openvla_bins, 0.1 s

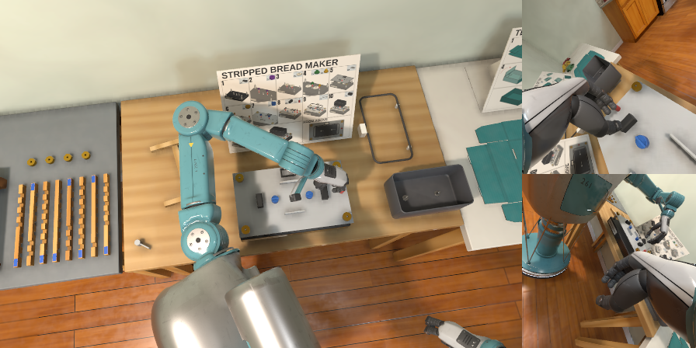R 455 414 971, 1 32 95, -75 -63 22, 26, tips 15 26 124, 24 68 126, 7 67 125. L 192 37 1081, 2 31 95, -100 0 2, 23, tips 15 -28 124, 24 -66 126, 6 -66 126. Base. Camera 1195, 0 -32 -95

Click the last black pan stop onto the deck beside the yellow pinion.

128 128 128 128 128 128 70 128 128 128 128 128 128 128 128 128 127 128 128 128 131 136 86 128 128 128 128 128 128 128 128 128 128 128 128
